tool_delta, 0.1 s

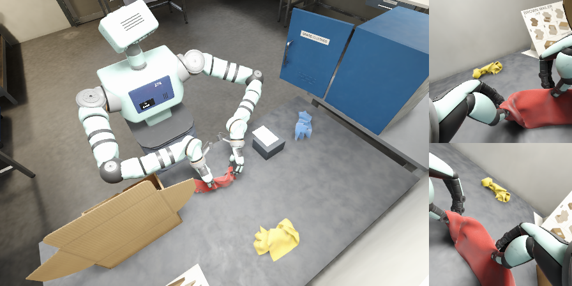R -82 849 441, 8 98 17, 37 13 -92, 0, tips 13 33 103, 17 45 105, 3 45 104. L 13 849 487, -42 87 -27, -54 0 84, 1, tips 13 -35 103, 17 -48 104, 4 -48 104. Base. Camera 925, -6 79 61, 100 7 0

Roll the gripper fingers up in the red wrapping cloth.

R499496497497501503500t500508497i500493497m500498499 L501500499500500500499t501494498i500505498m500501500 B500500500
